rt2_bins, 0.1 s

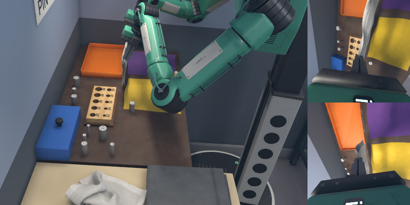R 577 -112 214, 35 8 -93, -92 -18 -36, 2. L 548 58 215, 36 7 -93, -92 -17 -36, 2. Base. Camera 274 1252 899, 9 -80 -60, -98 -18 8

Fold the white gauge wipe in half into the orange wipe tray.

0 128 127 128 128 128 128 246 123 134 128 128 129 128 246 128 128 128
